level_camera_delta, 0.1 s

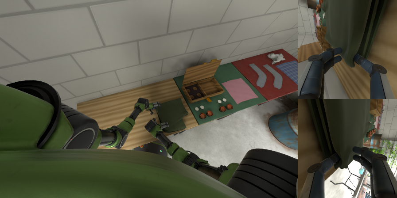R 154 944 215, 78 56 26, 54 -83 18, 26, tips 0 -22 145, 12 21 146, -12 21 146. L 90 944 409, 79 56 26, -54 83 -17, 24, tips 0 20 145, 12 -21 147, -12 -21 146. Base. Camera 1004, 0 89 46, 100 0 0

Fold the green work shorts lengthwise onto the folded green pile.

R501499500500500500505t500498500i500503500m500502500 L500500499500500500510t500507501i500497500m500498501 B500500500
